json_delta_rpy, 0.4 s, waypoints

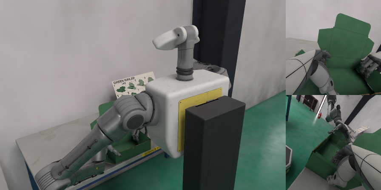R 544 -82 846, 0 12 -99, -1 99 12, 39, tips 14 23 134, 25 77 135, 6 79 135, -11 74 132. L 515 128 880, 18 -74 -64, -98 -15 -10, 104, tips 7 26 125, 25 -130 123, 7 -132 121, -11 -128 122. Base. Camera -629 612 1726, 79 -48 -39, -53 -84 -3

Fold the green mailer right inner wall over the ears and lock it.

{"right": {"position": {"x": 0.3, "y": 0.1, "z": -0.9}, "rotation": {"roll": 0.0, "pitch": 0.1, "yaw": 0.0}, "grip": 0.36, "thumb": {"thumb_x": 0.1, "thumb_y": 1.3, "thumb_z": -0.1}, "index": {"index_x": 0.0, "index_y": -0.2, "index_z": 0.0}, "middle": {"middle_x": 0.0, "middle_y": 0.1, "middle_z": 0.0}, "ring": {"ring_x": 0.1, "ring_y": -0.8, "ring_z": 0.0}}, "left": {"position": {"x": 0.3, "y": 0.8, "z": -1.8}, "rotation": {"roll": 0.1, "pitch": -0.5, "yaw": 0.1}, "thumb": {"thumb_x": -0.4, "thumb_y": -7.0, "thumb_z": 3.9}, "index": {"index_x": 0.0, "index_y": 5.2, "index_z": 4.2}, "middle": {"middle_x": 0.3, "middle_y": 5.1, "middle_z": 4.1}, "ring": {"ring_x": 0.0, "ring_y": 4.3, "ring_z": 3.2}}}
